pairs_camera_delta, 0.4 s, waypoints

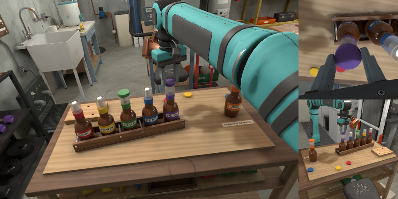R 75 -70 680, 8 83 56, -91 29 -29, 41. Camera 553, -8 -82 -56

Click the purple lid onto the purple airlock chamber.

position x=+0 y=+4 z=+2 rotation rx=+2.2 ry=+16.9 rz=+11.6 grip=-10
